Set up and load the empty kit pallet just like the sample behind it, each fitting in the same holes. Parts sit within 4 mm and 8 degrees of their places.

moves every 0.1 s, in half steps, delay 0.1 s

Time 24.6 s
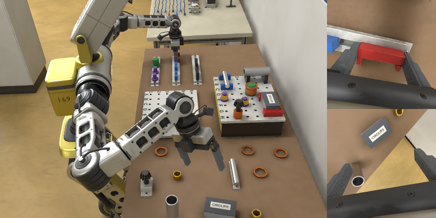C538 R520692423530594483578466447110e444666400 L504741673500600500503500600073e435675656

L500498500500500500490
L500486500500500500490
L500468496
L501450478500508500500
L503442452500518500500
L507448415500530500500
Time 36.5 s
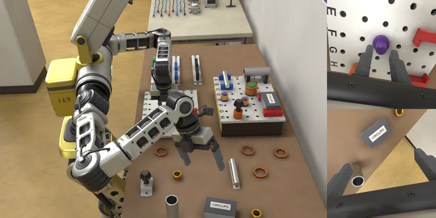C538 R520692423530594483578466447110e445667400 L489729540501600500600499497029e487679612

L505462558504490502510
L509480596506484502500
L509490624508482502500
L501498636508480502500
L497502638508480502500
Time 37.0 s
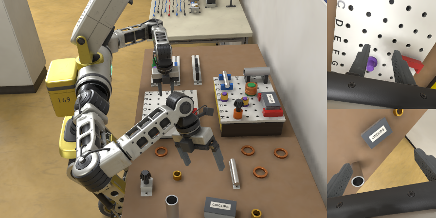C538 R520692423530594483578466447110e445667400 L491721559500600504600500508039e479674627

L491506639510480501500
L487508637510478501500
L483510635510478501500
L477512635510480501500
L471514636508480504500
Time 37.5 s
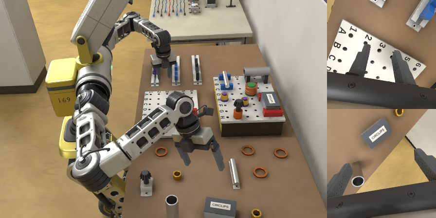C538 R520692423530594483578466447110e445667400 L487723599497599512596500529039e451673651

L467514634508480504500
L463514630508480504500
L462514620508482504500
L469512592506486502500
L479510557504490502500
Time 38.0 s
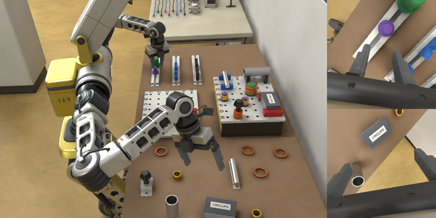C538 R520692423530594483578466447110e445667400 L478727633491598517589500545039e421670658

L489506527
hold
L500500500502500500500
hold
L502502500
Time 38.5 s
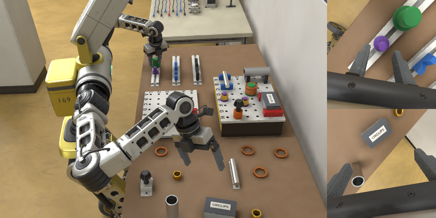C538 R520692423530594483578466447110e445667400 L476728638490598518588500548039e415669658

L500514502
L500528504
L498540506
L496546508
L496536508
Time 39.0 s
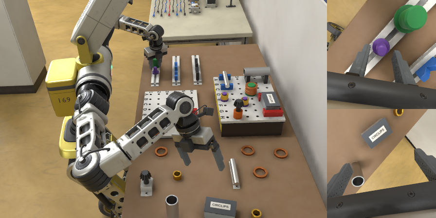C538 R520692423530594483578466447110e445667400 L475735639490598519588500548039e416670658

L496520504500500500461
L498508502
hold
hold
L500498500
L500486498
